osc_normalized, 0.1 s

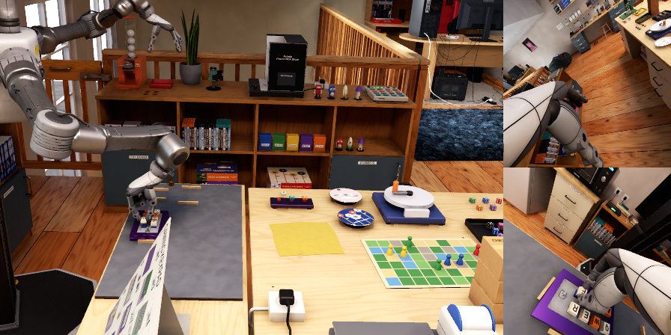R 377 -516 62, 6 -1 -100, -94 34 -6, 3, tips 16 36 134, 17 62 135, 7 49 68, -11 47 60. L 618 213 439, 0 0 -100, -100 0 0, 104, tips 9 10 133, 25 -112 135, 6 -113 135, -11 -113 131. Base. Camera 143 -1939 804, 35 86 -37, 93 -37 4

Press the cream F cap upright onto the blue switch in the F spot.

[0.000, 0.000, 0.000, 0.000, 0.000, 0.000, 1.00, 0.000, 0.000, 0.000, 0.000, 0.000, 0.000, 0.000, 0.000, 0.000, 0.000, 0.000, 0.000, 0.000, 0.000, 0.000, 0.000, 0.000, 0.000, -1.00, 0.000, 0.000, 0.000, 0.000, 0.000, 0.000, 0.000, 0.000, 0.000, 0.000, 0.000, 0.000, 0.000, 0.000, 0.000]
